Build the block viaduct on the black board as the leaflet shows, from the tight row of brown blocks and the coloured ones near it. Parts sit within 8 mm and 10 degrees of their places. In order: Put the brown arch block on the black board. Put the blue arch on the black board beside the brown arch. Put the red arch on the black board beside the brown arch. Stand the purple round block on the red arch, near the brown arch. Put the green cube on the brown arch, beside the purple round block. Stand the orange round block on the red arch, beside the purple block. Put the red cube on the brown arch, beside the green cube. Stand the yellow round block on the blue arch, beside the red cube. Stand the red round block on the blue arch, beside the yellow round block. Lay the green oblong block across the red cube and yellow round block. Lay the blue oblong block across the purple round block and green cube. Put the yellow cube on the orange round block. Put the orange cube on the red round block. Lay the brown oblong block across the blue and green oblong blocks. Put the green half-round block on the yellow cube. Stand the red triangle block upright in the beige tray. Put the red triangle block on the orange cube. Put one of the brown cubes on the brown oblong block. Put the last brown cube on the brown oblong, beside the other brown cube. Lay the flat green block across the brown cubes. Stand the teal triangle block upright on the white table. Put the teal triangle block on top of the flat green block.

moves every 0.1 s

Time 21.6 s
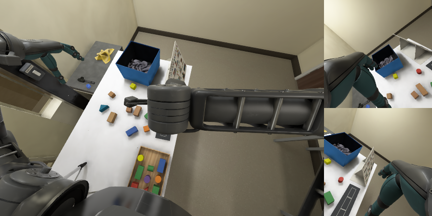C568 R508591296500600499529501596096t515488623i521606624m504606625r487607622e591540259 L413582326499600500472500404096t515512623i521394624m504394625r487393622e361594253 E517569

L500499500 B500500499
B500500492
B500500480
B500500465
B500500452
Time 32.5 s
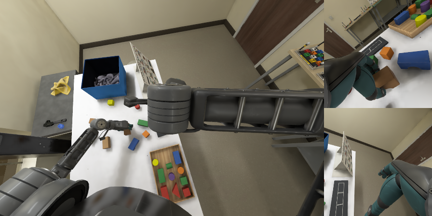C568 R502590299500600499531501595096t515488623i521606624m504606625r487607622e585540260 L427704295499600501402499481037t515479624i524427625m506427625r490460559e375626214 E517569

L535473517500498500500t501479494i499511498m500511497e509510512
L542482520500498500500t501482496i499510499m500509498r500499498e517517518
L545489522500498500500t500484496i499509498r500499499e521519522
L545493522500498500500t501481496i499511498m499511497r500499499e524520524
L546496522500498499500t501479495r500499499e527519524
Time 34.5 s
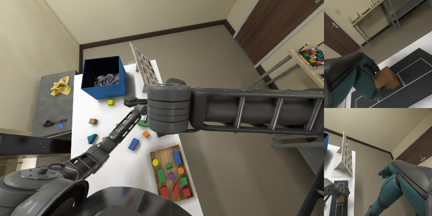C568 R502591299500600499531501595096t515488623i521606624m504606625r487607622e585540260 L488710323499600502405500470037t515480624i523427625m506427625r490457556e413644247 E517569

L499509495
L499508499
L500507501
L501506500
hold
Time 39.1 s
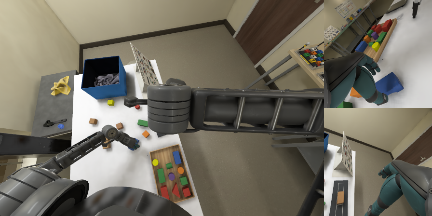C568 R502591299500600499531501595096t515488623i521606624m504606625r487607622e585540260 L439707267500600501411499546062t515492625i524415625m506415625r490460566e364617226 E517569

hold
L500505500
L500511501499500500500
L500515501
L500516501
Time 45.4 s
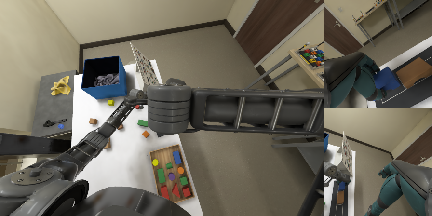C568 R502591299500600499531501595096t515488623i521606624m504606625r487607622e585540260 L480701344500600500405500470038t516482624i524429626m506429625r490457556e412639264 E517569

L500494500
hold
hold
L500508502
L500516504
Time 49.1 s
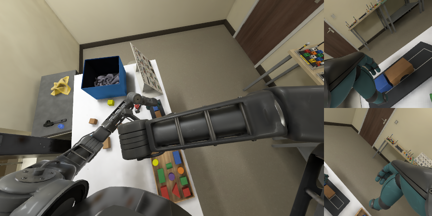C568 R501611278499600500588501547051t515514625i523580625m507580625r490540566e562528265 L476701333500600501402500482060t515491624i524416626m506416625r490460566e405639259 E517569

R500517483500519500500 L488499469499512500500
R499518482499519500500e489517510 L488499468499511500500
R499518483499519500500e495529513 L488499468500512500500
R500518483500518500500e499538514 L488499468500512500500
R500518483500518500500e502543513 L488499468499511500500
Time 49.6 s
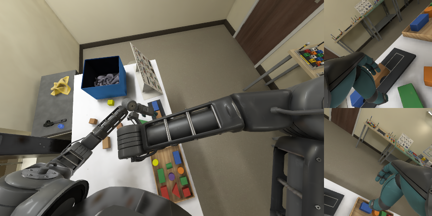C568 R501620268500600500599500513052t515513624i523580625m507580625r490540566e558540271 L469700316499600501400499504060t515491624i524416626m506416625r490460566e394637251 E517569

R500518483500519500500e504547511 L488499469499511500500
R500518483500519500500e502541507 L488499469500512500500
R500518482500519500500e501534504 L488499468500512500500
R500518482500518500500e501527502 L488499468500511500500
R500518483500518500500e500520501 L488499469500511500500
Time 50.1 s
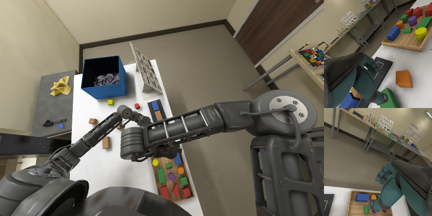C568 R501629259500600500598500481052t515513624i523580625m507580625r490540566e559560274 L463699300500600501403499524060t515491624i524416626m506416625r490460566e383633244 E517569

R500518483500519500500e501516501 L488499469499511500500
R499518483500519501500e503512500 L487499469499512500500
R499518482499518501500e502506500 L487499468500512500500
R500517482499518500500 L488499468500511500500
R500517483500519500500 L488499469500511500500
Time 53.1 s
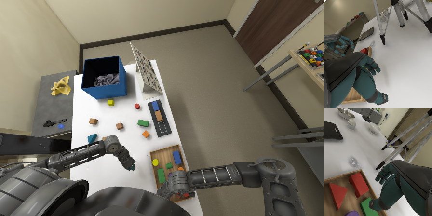C568 R499689200500600500428500431052t515513624i523580625m507580625r490540566e597612233 L440697240500600500446500584060t515491624i524416626m506416625r490460566e358609231 E517569

R500518482500518500500e515517453
R500518483501519501500e514516445
R501518483501519501500e512512441
R501516485500518500500e509508440
R501514486500518500500e505505442
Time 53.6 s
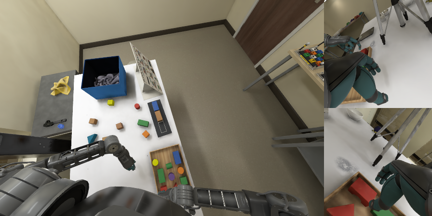C568 R498698192500600499410500457052t515513624i523580625m507580625r490540566e603619204 L440697240500600500446500584060t515491624i524416626m506416625r490460566e357609231 E517569

R501513488501516500500e502502449
R501513490501513500500e499500459
R500515491501508500500e496501471
R500517493e495504482
R500511496e496503491
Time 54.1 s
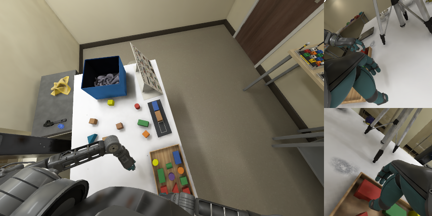C568 R499706186500600500403500476052t515513624i523580625m507580625r490540566e602621185 L440697240500600500446500584060t515491624i524416626m506416625r490460566e358609231 E517569

hold
hold
hold
R499506501499500500500e497503497
R498512502e494506494
R498514501
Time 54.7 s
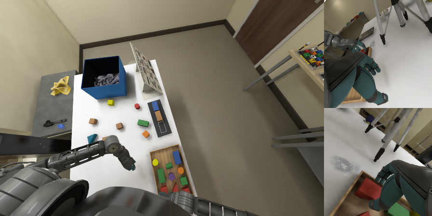C568 R498709187500600499403500476052t515513624i523580625m507580625r490540566e601622183 L440697240500600500446500584060t515491624i524416626m506416625r490460566e358609231 E517569

R499512501
R500507501
hold
hold
Rt500506500i500494500m500495500
Ri500490500
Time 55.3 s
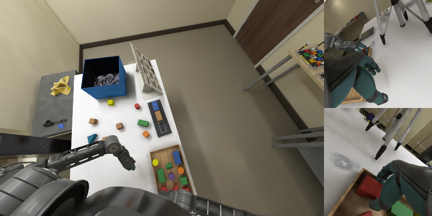C568 R498712187500600499403500475050t515514624i523579625m507579625r490540566e599623183 L440697240500600500446500584060t515491624i524416626m506416625r490460566e358609231 E517569

Ri500495500m500495500
Rt500504500i500495500m500495500
R500499500t501507499m499497499
R500490500t502524494i499488497m499490496r500500497
R500480502t504539486i498481494m499483493
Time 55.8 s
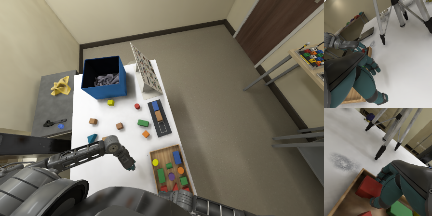C568 R498711187500600499403500476038t515519624i523573625m506573625r490540566e600623183 L440697240500600500446500584060t515491624i524416626m506416625r490460566e358609231 E517569

R500473512t504543483i498478493m499480492r500500497
R500471525t504543483i498476493m499479493r500500497e508494512
R499479539t504542483e504499523
R499491548t504539485i498478494m500481493r500500497e499504529
R498497552500499501500t504534489i498482496m500484495r500501497e496506532
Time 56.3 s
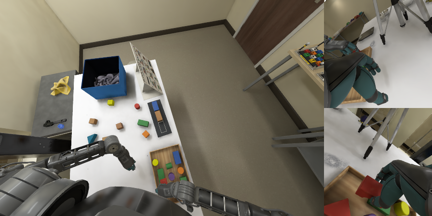C568 R498700203500600499403500475036t514521624i524572625m506572625r490540561e602622191 L440697240500600500446500584060t515491624i524416626m506416625r490460566e357609231 E517569

R498498552t503526492i498486497m500488496e494505533
R498498552500499500500t502520495i498489498m500491498r500501497e493504533
R499498552t501515497i499491498m500493498e492503532
R499498551500499500500t501512498i499493499m500494499r500501498e491502531
R499498551i499492498e490501530
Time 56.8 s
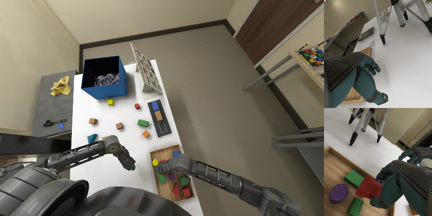C568 R497699231500600499404500473038t515519624i524572626m507573625r490542557e599623208 L440697240500600500446500584060t515491624i524416626m506416625r490460566e358609231 E517569

R498497552t502518496i499490498m499492498r500501499e488500530
R498497552500499500500t502526493i499487497m499489496r500501499
R499498551t503530491i499485496m499487495
R499498550500499500500t503532491i498484496m500486495
R499498551t503532490
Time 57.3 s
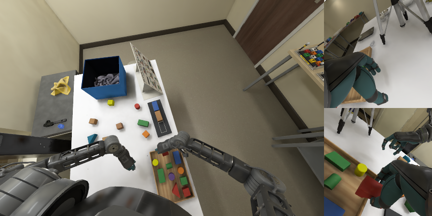C568 R497698259500600499404500472037t515520624i524572625m506572625r490543556e591624224 L440697240500600500446500584060t515491624i524416626m506416625r490460566e358609231 E517569

R498498552500499500500
R498499551t503530491i499485496m499487496
R499499550t503527492m499488496
R499499550501499500500t502526493i499486497m499489496
R499501547t502524494i499488497m500490497
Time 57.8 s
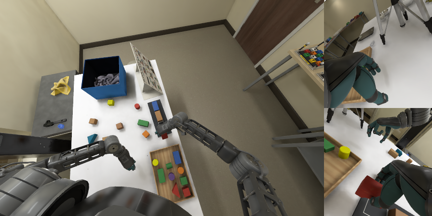C568 R497698287500600499405500470037t515520624i524572625m506572625r490543556e579623239 L440697240500600500446500584060t515491624i524416626m506416625r490460566e358609231 E517569

R499504535t502522494
R499507521500500500500t502521495i499489497m500491497
R500505509
Rt502523495i498488498m499490497
Rt502526493i498486497m499488496
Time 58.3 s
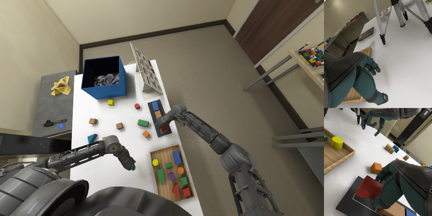C568 R497700298500600499405499470038t515520624i524572625m507572625r490543556e572622245 L440697240500600500446500584060t515491624i524416626m506416625r490460566e358609231 E517569

Rt503529492i498485497m499487496
R499501500t503528492
R498507500m500488496
R497514501500501500500t502527492i499486496
R497519501t502526493
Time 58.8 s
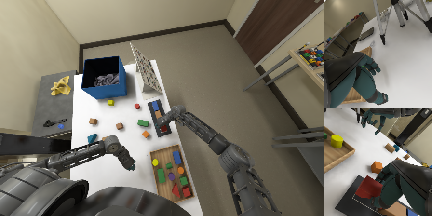C568 R496702299500600499405500470037t515520624i523572626m506572625r490543556e570623245 L440697240500600500446500584060t515491624i524416626m506416625r490460566e358609231 E517569

R499519501
R500515501
R500510501
R499507501t502525494i498487497m499489497
R499506501
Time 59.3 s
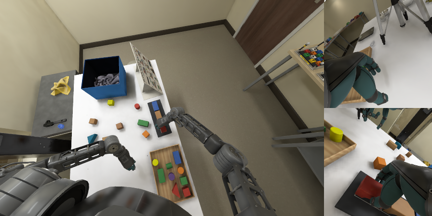C568 R495711299500600499404500471037t515520624i524572625m507572625r490543556e565625245 L440697240500600500446500584060t515491624i524416626m506416625r490460566e358609231 E517569

R500504501
Ri499487497
hold
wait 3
R501500501
hold
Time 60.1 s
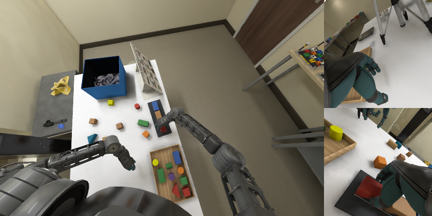C568 R495712300500600499404500471037t515520624i523572625m506572625r490543556e564625246 L440697240500600500446500584060t515491624i524416626m506416625r490460566e358609231 E517569

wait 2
Rt501513498i499494499m500495499
Rt501500500i500499500m500499500
Rt500498500i500502500m500502500
Rt500496500i500504500m500504500
Rt500491500i500511500m500511500r500499502
Rt500490500i500511500m500511500r500498506
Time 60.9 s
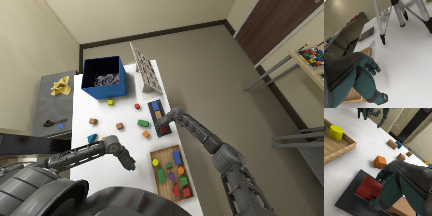C568 R496712300500600499404500471052t515513625i523580626m506580626r490542557e564625246 L440697240500600500446500584060t515491624i524416626m506416625r490460566e358609231 E517569

Rt500494500i500507500m500507500r500498508
Rr500498506
Rt500501500r500499504
Rr500500503
R500494500
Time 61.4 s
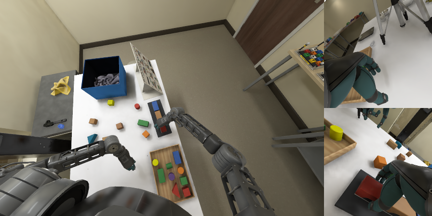C568 R495712300500600499404500471060t515509625i523584625m506585626r490540565e564625246 L440697240500600500446500584060t515491624i524416626m506416625r490460566e358609231 E517569

R500484500
R501475494500498500500
R503471483500496500500
R506478469500492500500
R509491455500488500500
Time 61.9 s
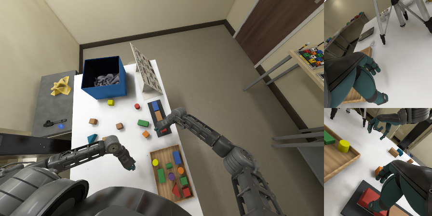C568 R497700290500600500408500462060t515510625i523584625m506585626r490540566e575622243 L440697240500600500446500584060t515491624i524416626m506416625r490460566e358609231 E517569

R509500448499486500500
R509502446499486500500
R509502447500486500500
R509502446500486500500
R510502447499486500500
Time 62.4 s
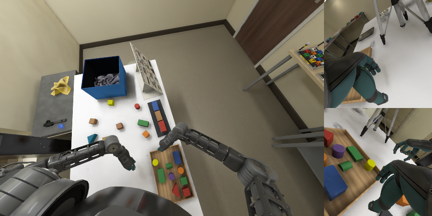C568 R502700260500600500421500439060t515510625i523584625m506585626r490540566e587623232 L440697240500600500446500584060t515491624i524416626m506416625r490460566e358609231 E517569

R510502447499486500500
R509502447500486499500
R509502447500486499500
R509502447499486500500
R509502446499486500500e511498487
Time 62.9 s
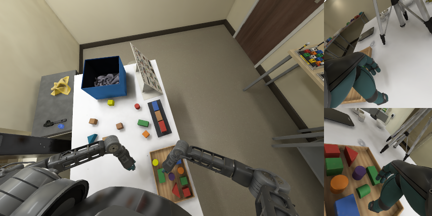C568 R507701230500600500440500420060t515510625i523584625m506585626r490540566e595622222 L440697240500600500446500584060t515491624i524416626m506416625r490460566e358609231 E517569

R509502451500486500500
R508502459500487500500
R505505468500490500500
R503509478500495499500
R502509488
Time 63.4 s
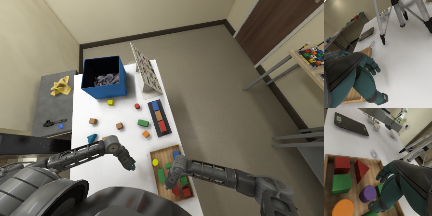C568 R510704212500600501454501411060t515510625i523584625m506585626r490540566e597622217 L440697240500600500446500584060t515491624i524416626m506416625r490460566e357609231 E517569

R501504495499500500500
hold
R500500501
hold
R500504501
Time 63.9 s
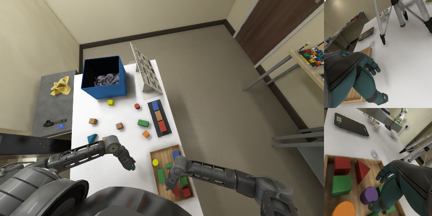C568 R510704211500600500454500411060t515510625i523584625m506585626r490540566e597622216 L440697240500600500446500584060t515491624i524416626m506416625r490460566e357609231 E517569

R501511502
R501516502
R501519501
R501519500
R500516500
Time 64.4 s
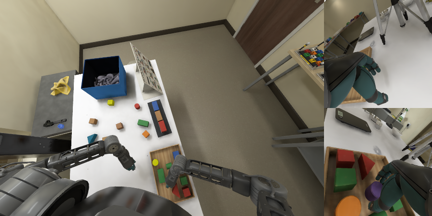C568 R510714212500600500454500411060t515510625i523584625m506585626r490540566e595625216 L440697240500600500446500584060t515491624i524416626m506416625r490460566e357609231 E517569

R499511500
R500505500
hold
R501500500
hold
Rt500511500i500488500m500488500
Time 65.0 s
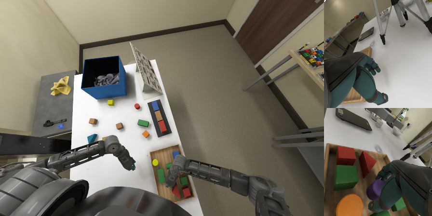C568 R510716212500600500454500411060t515510625i523584625m506585626r490540566e594626216 L440697240500600500446500584060t515491624i524416626m506416625r490460566e358609231 E517569

hold
Rt500511500i500488500m500488500
Rt500504500
Rt501505499i500496499m500496499
R500500500t502523494i499489497m500489496r500500498
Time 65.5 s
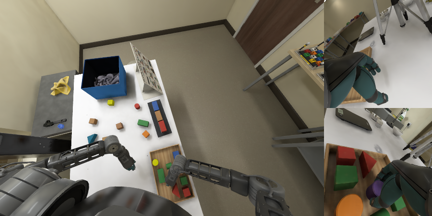C568 R510716212500600500454500411038t515519625i524572626m506572626r490540566e594626216 L440697240500600500446500584060t515491624i524416626m506416625r490460566e357609231 E517569

Rt504539486i498482495m499482493r500500497
Rt504542483i498480494m499480492
R500494501t504542483i498477493m499478491r500500497
R499483504t504539485i498478494m500479492r500500497
R497478515499503500500t503534488i497480495m500481493
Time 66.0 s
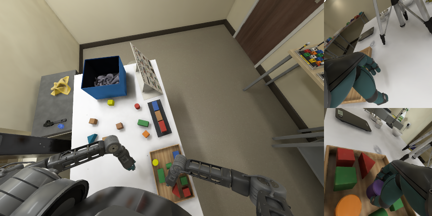C568 R510712213500600500454500411034t515522624i525571625m506572625r490541562e595625216 L440697240500600500446500584060t515491624i524416626m506416625r490460566e358609231 E517569

R494482530499507500500t502529491i497484496m500484495r500501497
R492487542500510500500t502521494i498488497m500488496e498495515
R491491549500512500500t501515496i499491498m500491497r500501497e495496517
R491493552500513500500t501511498i499493499m500493498r500501497e492498517
R490494552500513501500t501510498i498494499m500494498
